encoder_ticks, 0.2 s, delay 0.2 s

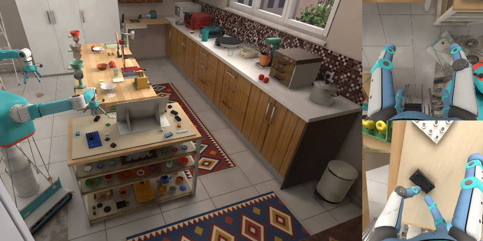R joints 83 70 -84 85 -82 76 14, 547 -372 70, 0 1 -100, -96 -29 -1, 15, tips 0 -14 123, 96 0 109, 0 14 123, -96 0 109. L joints 122 51 -80 95 -58 96 -19, 439 122 325, 0 0 -100, 0 -100 0, 126, tips 0 73 123, 73 0 123, 0 -73 123, -73 0 123. Torso joints 342. Base. Camera -745 -1704 1202, 76 32 -56, 41 -91 4
2991,2847,1093,3020,1121,2910,2210,15,0,-14,123,96,0,109,0,14,123,-96,0,109,3436,2630,1139,3129,1387,3142,1835,126,0,73,123,73,0,123,0,-73,123,-73,0,123,342,0,0,2048

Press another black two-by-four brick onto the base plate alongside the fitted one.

2990,2840,1091,3012,1114,2908,2218,15,0,-14,124,96,0,109,0,14,124,-96,0,109,3436,2629,1139,3129,1387,3142,1835,126,0,73,123,73,0,123,0,-73,123,-73,0,123,342,0,0,2048
